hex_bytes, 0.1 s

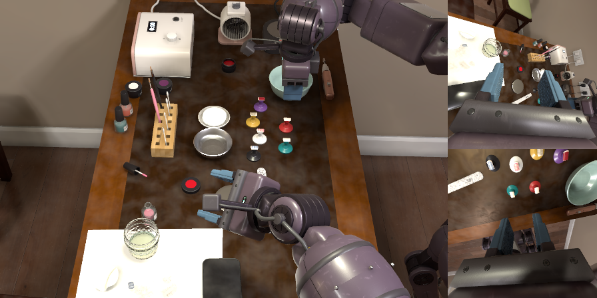R 166 872 988, 2 100 7, 5 -7 100, 34. L 5 783 617, -67 46 58, 31 -54 78, 58. Camera 1047, 2 73 68, 100 -2 0

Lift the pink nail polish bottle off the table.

9117127F07F47F181AA388457E38166F58C28DA620
